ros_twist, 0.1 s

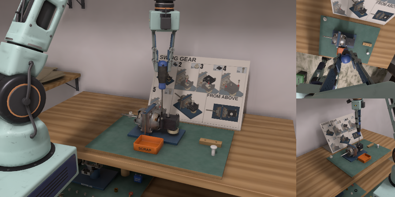R 508 -211 300, 0 1 -100, 38 -92 -1, 31. Base. Camera -453 -464 533, 90 29 -34, 30 -95 0

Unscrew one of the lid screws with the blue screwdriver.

twist: {linear: {x: -0.003, y: -0.008, z: -0.002}, angular: {x: 0.00, y: 0.00, z: -2.22}}
gripper: {position: 0.001}
cmd_vel: {linear: {x: 0.000, y: 0.000}, angular: {z: 0.00}}
